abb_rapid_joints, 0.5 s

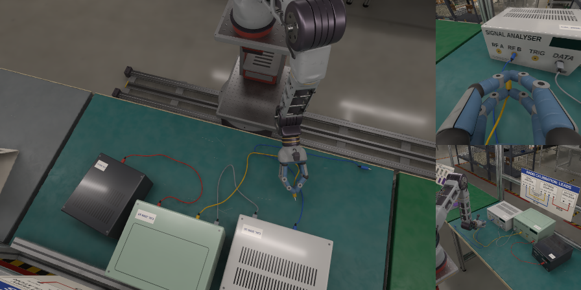R joints -32 63 120 9 -63 92, 732 304 96, 79 34 -51, 38 -93 -2, 0, tips 18 -2 146, 18 7 147, -18 8 146, -18 -7 146. Torso joints 564. Base. Camera 1059 192 1092, -37 -17 -91, -31 95 -6
MoveAbsJ [-32.0,63.1,120.1,8.8,-62.6,92.0], vmax, fine, tool0;
g_MoveTo 0.0;
Set_thumb [18.4,-2.0,145.6];
Set_index [18.4,6.5,147.2];
Set_middle [-18.4,8.2,146.1];
Set_ring [-18.4,-7.4,146.3];
Set_torso [563.8];
Set_base [0.0,0.0,0.0];

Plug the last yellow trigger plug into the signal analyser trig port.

MoveAbsJ [-33.1,65.9,110.4,30.5,-55.9,88.8], vmax, fine, tool0;
Set_thumb [18.4,30.7,120.5];
Set_index [18.4,-41.6,104.2];
Set_middle [-18.4,-37.8,107.1];
Set_ring [-18.4,38.6,106.4];
Set_base [0.0,0.1,0.0];
